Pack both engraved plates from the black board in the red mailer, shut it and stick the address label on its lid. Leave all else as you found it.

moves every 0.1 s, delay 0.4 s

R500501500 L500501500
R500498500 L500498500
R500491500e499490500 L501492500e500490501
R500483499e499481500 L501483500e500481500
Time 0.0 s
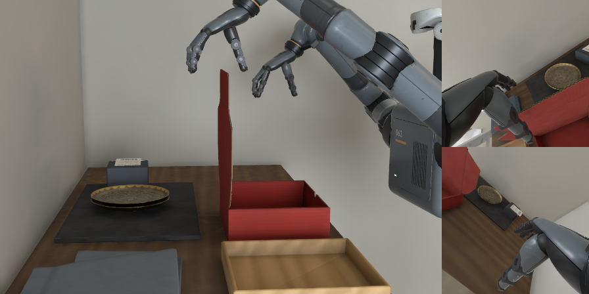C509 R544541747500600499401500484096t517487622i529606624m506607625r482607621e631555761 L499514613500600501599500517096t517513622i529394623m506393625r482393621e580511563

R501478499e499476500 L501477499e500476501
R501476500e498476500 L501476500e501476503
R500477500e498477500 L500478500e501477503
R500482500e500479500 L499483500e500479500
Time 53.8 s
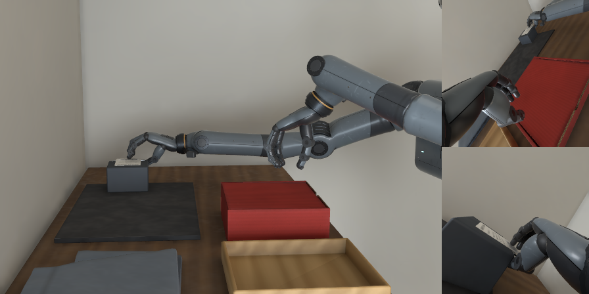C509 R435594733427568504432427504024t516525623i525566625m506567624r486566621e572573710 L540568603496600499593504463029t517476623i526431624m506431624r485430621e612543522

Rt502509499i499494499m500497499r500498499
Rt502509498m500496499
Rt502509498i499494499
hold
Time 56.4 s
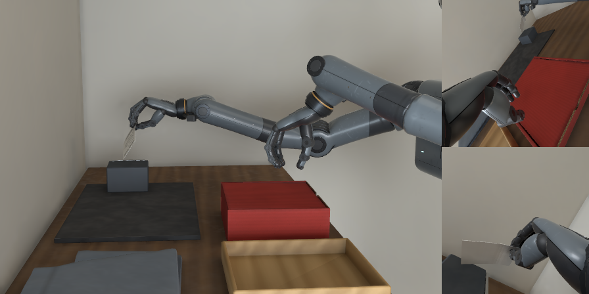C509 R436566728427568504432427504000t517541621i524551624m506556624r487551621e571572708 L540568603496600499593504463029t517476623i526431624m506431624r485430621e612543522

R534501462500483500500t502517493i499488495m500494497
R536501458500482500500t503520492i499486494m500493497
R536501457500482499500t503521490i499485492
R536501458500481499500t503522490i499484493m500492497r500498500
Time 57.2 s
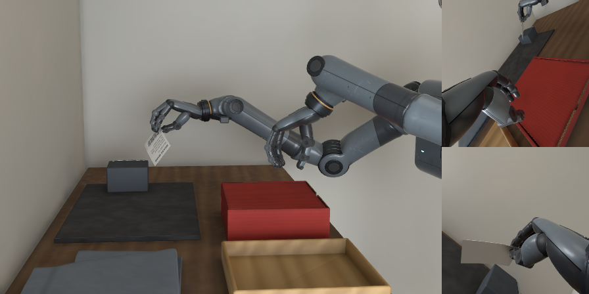C509 R457566702430568479435427480000t517541622i524551624m506555624r487549621e585589716 L540568603496600499593504463029t517476623i526431624m506431624r485430621e612543522

R536500459500481499500e508505503
R535500459500481500500
R535501458500482500500
R535501458500482499500
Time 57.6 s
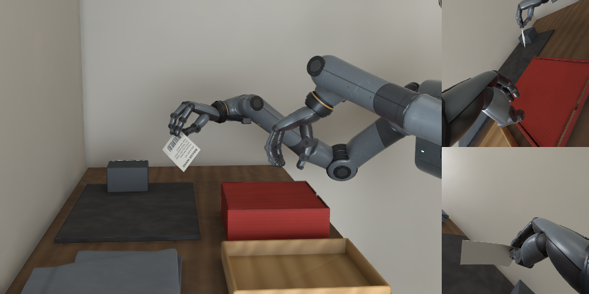C509 R473565684438568462442427464000t516541622i524550624m506555625r487547621e592593722 L540568603496600499593504463029t517476623i526431624m506431624r485430621e612543522

R535500458499481499500
R535500458499481499500
R535501458500482500500
R535500459500482500500
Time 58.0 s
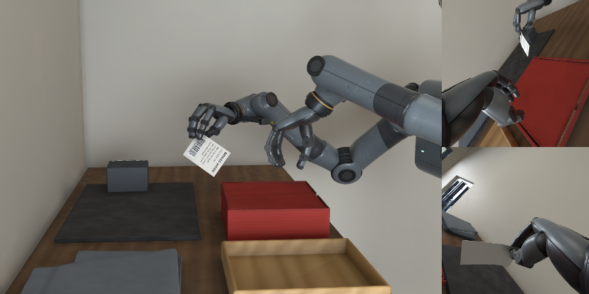C509 R488565666450568447454427450000t516541622i524550624m506555625r487547621e595595723 L540568603496600499593504463029t517476623i526431624m506431624r485430621e612543522

R534500459500482499500
R534500459500482499500
R533501460500483500500
R530502463500484500500
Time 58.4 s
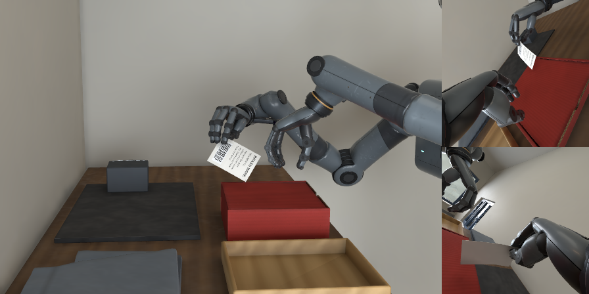C509 R504564647466568435468427440000t516541622i524550624m506555625r487547621e596597721 L540568603496600499593504463029t517476623i526431624m506431624r485430621e612543522

R523506471500487500500t503519492i499485493m500493497
R515511481500492500500t503517493i499487494m500494497
R507516492499496499500t502514494i499488494
R500519500m500495497
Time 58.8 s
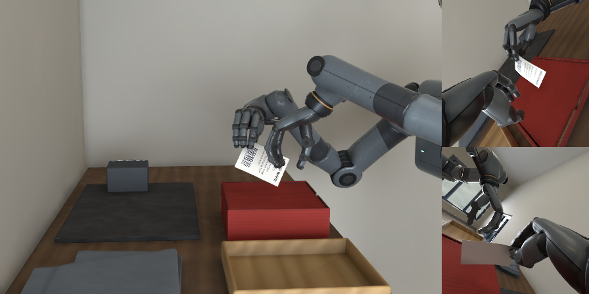C509 R520564627486568428487427433000t516541622i524550624m506555625r487547621e593597715 L540568603496600499593504463029t517476623i526431624m506431624r485430621e612543522

R494521504500499500500
R491523505
R490524506
R490524506
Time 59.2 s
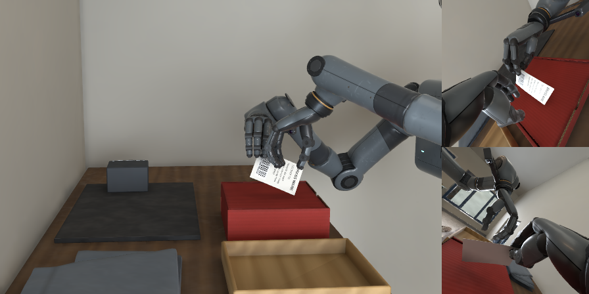C509 R524570622492568427492427433000t516540622i524550624m506555625r487547621e594599713 L540568603496600499593504463029t517476623i526431624m506431624r485430621e612543522

R492523506
R494520505
R496515504
R498510503
